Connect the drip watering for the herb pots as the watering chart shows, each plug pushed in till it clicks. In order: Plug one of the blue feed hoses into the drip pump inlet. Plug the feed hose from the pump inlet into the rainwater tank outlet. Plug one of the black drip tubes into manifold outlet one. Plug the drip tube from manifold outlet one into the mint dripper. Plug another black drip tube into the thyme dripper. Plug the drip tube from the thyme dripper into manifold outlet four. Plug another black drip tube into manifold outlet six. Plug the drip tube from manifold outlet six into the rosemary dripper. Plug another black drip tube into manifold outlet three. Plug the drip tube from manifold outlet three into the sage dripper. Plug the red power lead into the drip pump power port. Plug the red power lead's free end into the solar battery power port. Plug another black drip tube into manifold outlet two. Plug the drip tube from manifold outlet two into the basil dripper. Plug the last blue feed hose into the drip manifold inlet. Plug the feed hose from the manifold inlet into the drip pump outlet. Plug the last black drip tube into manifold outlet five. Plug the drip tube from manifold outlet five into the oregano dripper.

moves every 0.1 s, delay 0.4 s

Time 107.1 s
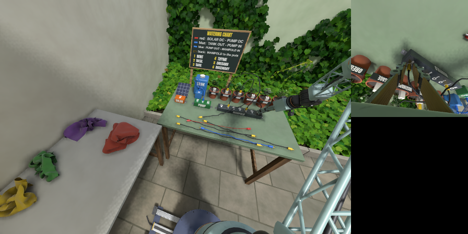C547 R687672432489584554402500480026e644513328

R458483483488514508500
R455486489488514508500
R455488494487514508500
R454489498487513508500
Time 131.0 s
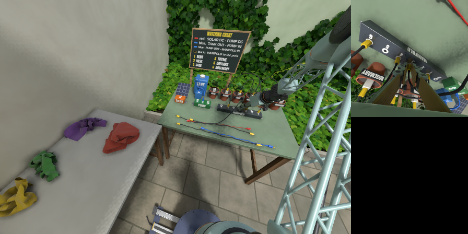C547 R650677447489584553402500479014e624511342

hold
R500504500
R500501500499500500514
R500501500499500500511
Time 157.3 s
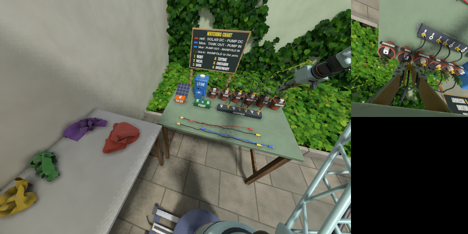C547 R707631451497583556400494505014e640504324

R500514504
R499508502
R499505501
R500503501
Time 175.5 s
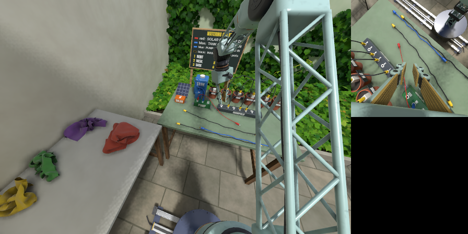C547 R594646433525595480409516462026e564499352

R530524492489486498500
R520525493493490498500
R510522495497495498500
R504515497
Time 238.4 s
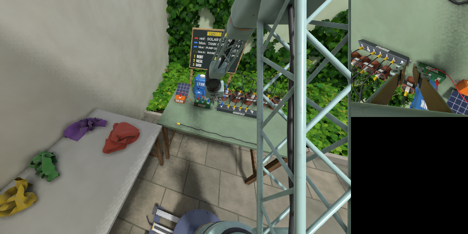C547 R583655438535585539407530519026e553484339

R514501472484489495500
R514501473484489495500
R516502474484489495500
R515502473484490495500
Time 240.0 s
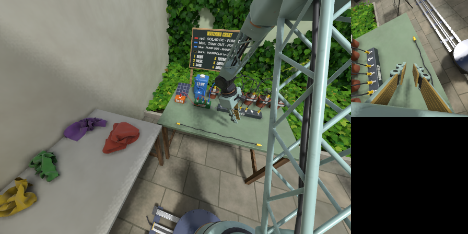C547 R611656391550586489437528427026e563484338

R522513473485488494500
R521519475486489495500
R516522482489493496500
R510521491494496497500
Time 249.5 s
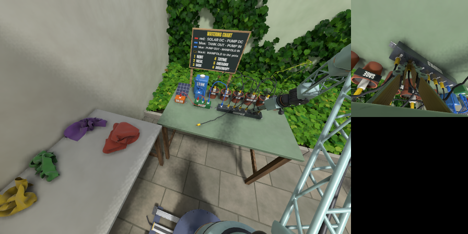C547 R675678439488584554402500479014e639516335

R500501500499500500511
hold
hold
hold
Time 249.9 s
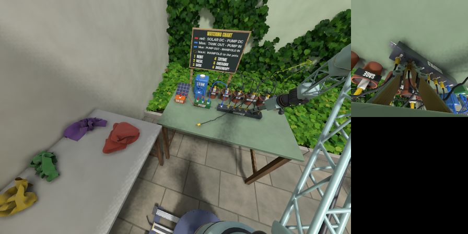C547 R675677439488584553402500479014e639515335

hold
hold
hold
R501488494
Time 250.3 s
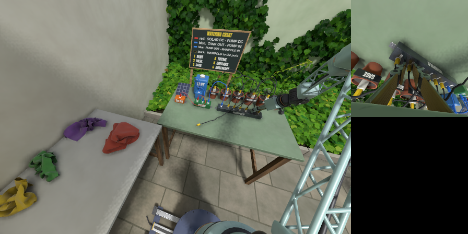C547 R675678439488584553402500479026e638516335

R502475487499501500500
R499464481496504502500
R493465479491507505500
R483469478488509506500
R474473478487510507500
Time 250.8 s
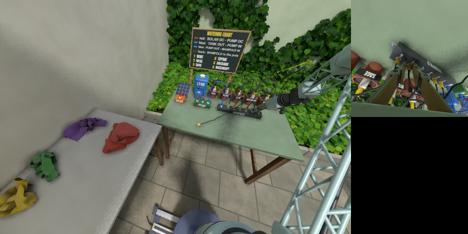C547 R675672436489584553402500480026e637511332

R465480481486511507500
R462484483485511507500
R459487487484511508500
R459488489484512508500
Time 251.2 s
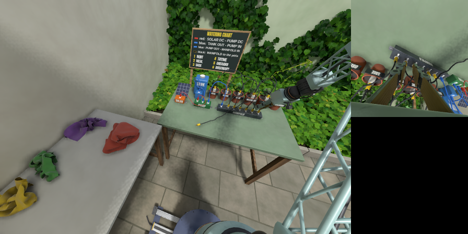C547 R669659427488589543401490493026e629498326

R459489491484512508500
R460489492485511508500
R462490494485511509500
R461490494485511509500
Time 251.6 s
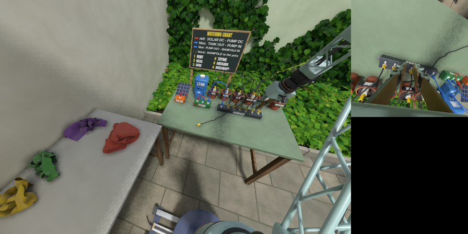C547 R654653421486594529402482511026e621491325

R461492495485511509500
R461494496485512509500
R461497497485512509500
R461499498486511509500
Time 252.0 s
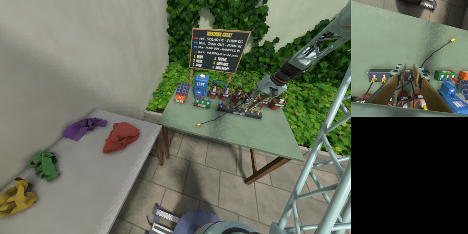C547 R635647418478597511410476536026e610489329

R461501499486512509500
R461504500486512509500
R461508501486512509500
R460511502486512509500
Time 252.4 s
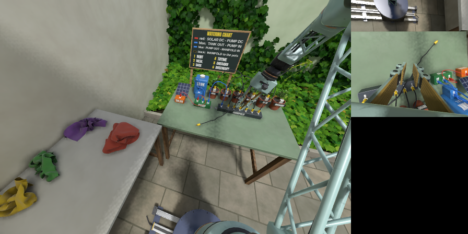C547 R620645416470595498419475554026e606491334

R460514503486512509500
R461516504486512509500
R460518505487512510500
R459521505487512510500
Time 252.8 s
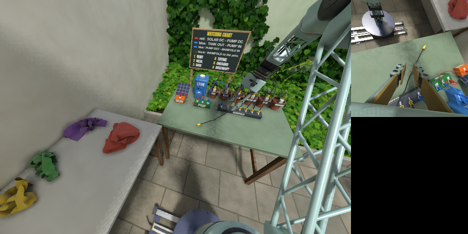C547 R602648416457589485435481574026e602500343

R460526503487513509500
R462531503487513509500
R473530501491509507500
R485526499496505504500
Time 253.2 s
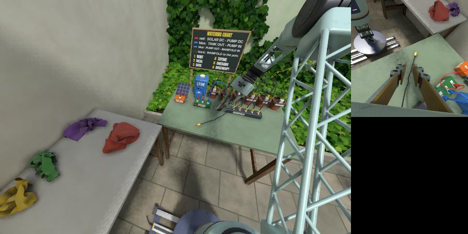C547 R585655418444580476451491587026e600512353

R493517498
R497511500
R499506500
R500503500
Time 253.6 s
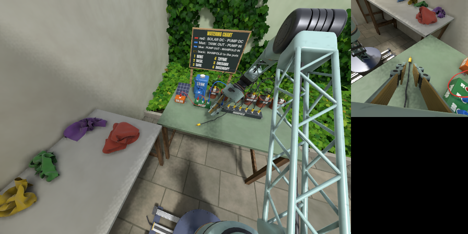C547 R573666419436572473462501593026e600522360

hold
hold
R491507496499500503500
R481514492498500506500
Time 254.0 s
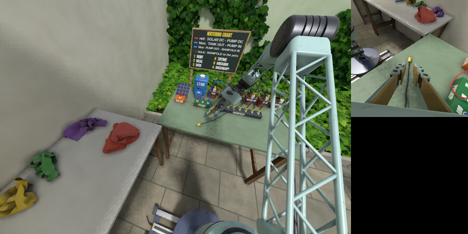C547 R572670419434571474464500593026e600526362

R472521489496500509500
R468523487496501512500
R470526488496501512500
R476524490496501510500
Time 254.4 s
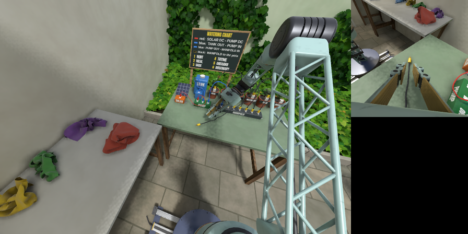C547 R568673417432568473464500593026e600529364

R485520494498501506500
R492517497
R497511498
R498507499
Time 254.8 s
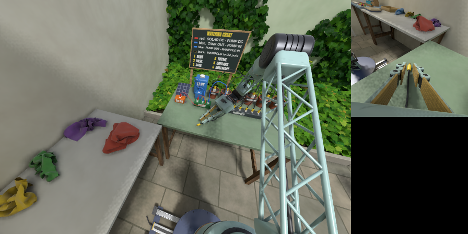C547 R556684412422555470464500593026e600543370

hold
hold
R500501500500500500490
R500501501500500500490
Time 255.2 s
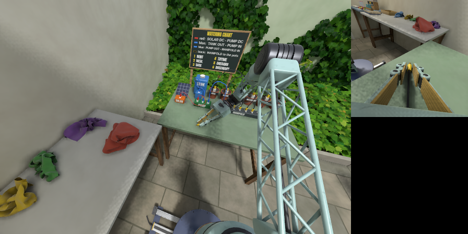C547 R553689411421553470465500593026e600548372

R500501500500500500490
R500500500500500500483
hold
hold
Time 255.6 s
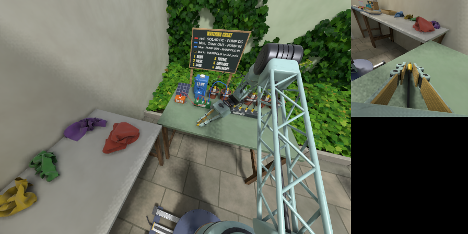C547 R553689411421553470465500594016e600548372

hold
hold
R501487500501499499500
R504473501502499498500
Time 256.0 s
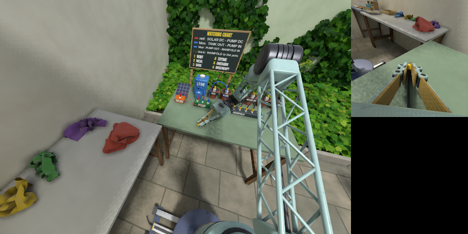C547 R553689411421553470465500594015e600548372

R516461501504498496500
R528460501505496494500
R540465500506495494500
R547473499506495494500
R553480499506495494500
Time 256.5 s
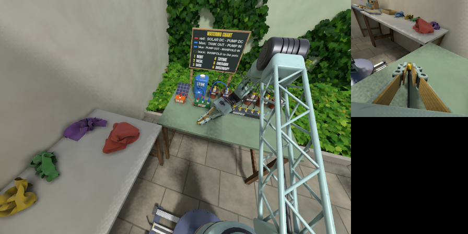C547 R555681411422555471464498593015e599542370

R553483499506495493500
R553485499506495492500
R553484499507494491500
R553484498508494491500
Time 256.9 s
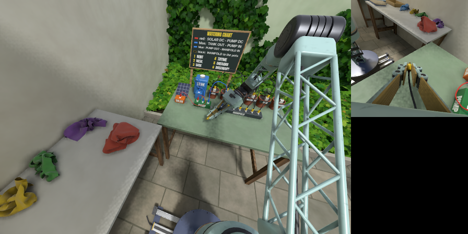C547 R576666411429566473458491590015e606524359

R552485498508495491500
R553485498508495491500
R552485498508495490500
R552484498508495490500
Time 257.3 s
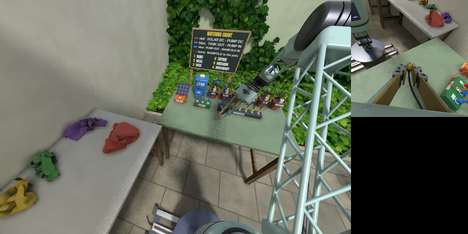C547 R596660411437574476452487587015e611519353

R552484498508494490500
R553485498508494490500
R552485498508495490500
R552485497509495490500
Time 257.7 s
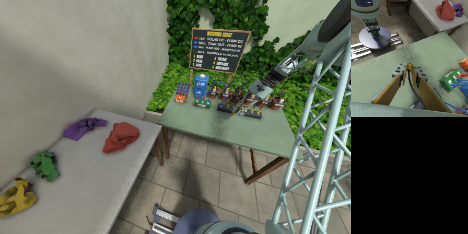C547 R621653410450585483443482581015e618508343

R552485497509495490500
R552486497509495489500
R552486497509495489500
R552486497509495490500
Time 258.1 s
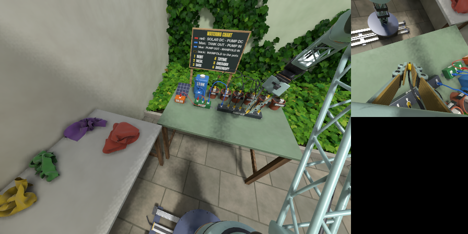C547 R643646409461592491435480573015e623502334

R552486497509495490500
R551486496509495490500
R552486496509495489500
R553486496509495490500
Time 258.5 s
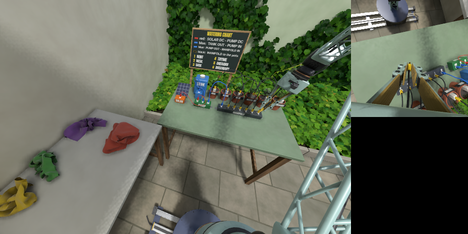C547 R666639407474597501427480565015e628496326

R553487497509495490500
R553488497509496490500
R552488499510496490500
R551489505510495490500
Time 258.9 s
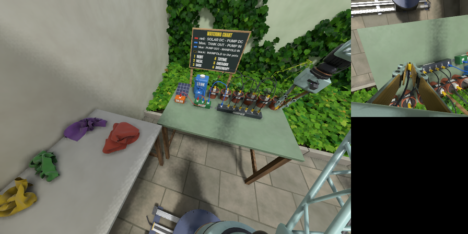C547 R685634406484598511421481558015e631493319

R549491513509496490500
R543495525508496490500
R536498536509496490500
R527501544510496490500
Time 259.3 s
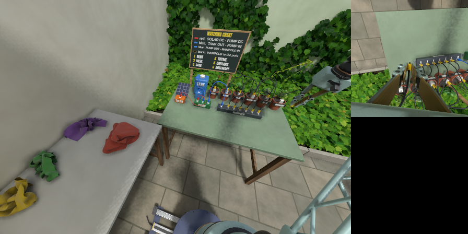C547 R710627406496597525414484548015e639492311

R521504549510496491500
R517505552510497491500
R515509553510497491500
R513516550510496491500
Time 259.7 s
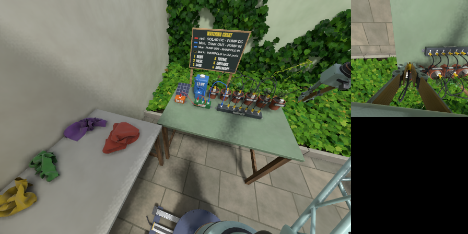C547 R726626419505594535409489541015e644499314

R513524547510496492500
R510537538510497493500
R507544527509497493500
R504538516
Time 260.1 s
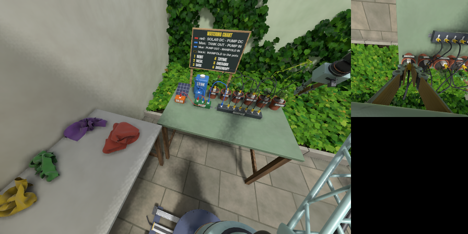C547 R732628438511589543407495535015e646508321

R501527508
R500515504
R500509502
R500505501
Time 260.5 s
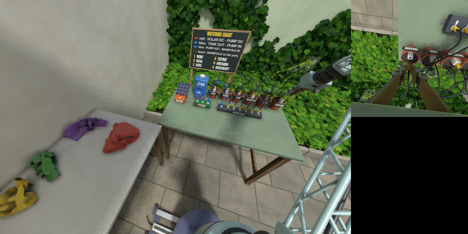C547 R736644452516584553405500530015e650520329

R500503501
hold
hold
hold
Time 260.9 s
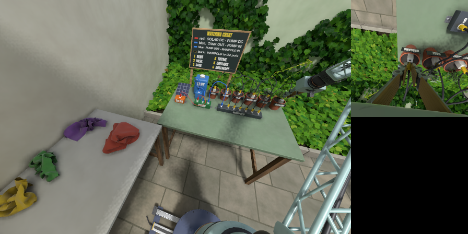C547 R737649454517582554405500530015e651525331

R500504500
R500507500
R500509500501500500500
R500509500
R500509500
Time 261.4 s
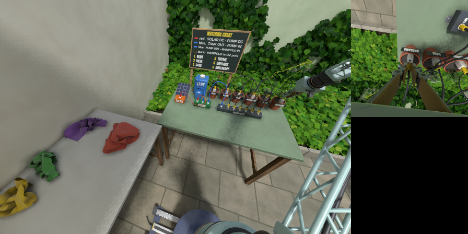C547 R737650454517583554405500530015e651525331

R500509500
R500509499
R500509499
R500509500
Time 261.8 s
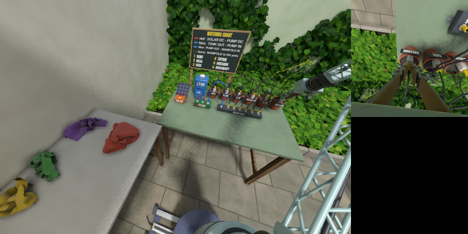C547 R737653454517582554405500530015e652527332

R499509500
hold
hold
R500504500
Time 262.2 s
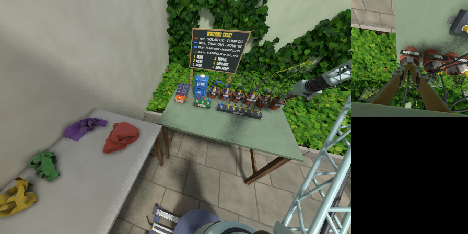C547 R737656454517581555405500530015e653528332

R500502500499500500514
R500502500499500500510
hold
R500500500
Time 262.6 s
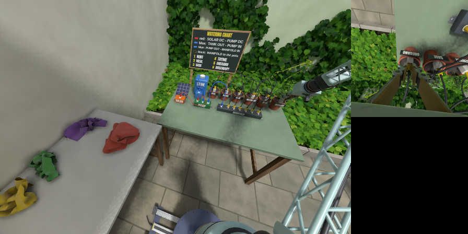C547 R737656454518581555405500530015e652528332

hold
hold
hold
hold
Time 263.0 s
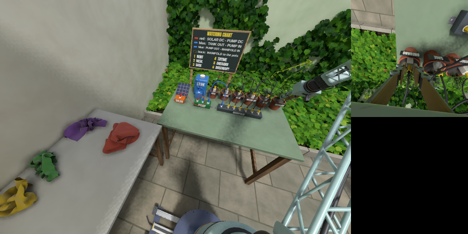C547 R737657454517582554405500530026e652529332

hold
hold
R498490494
R496479487
R493468477
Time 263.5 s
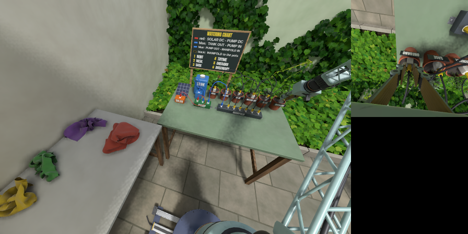C547 R737657454517582554405500530026e652528333

R490468470
R487472462
R486477457
R485485455
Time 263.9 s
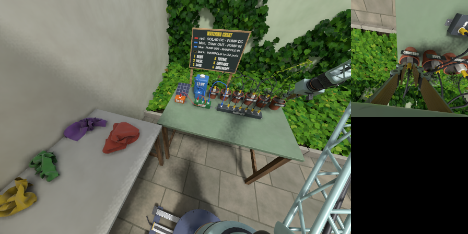C547 R735649448518582555405501531026e650519328

R484489454
R484490453
R484491454498499502510
R484491454
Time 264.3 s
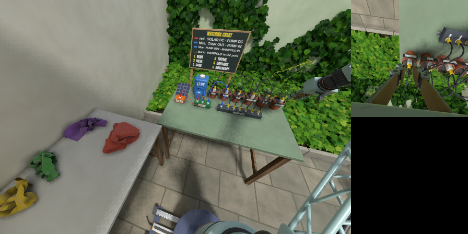C547 R730639433519581555405501531026e646505319

R484490453498499502520
R484488453
R484488454498499502511
R484487455
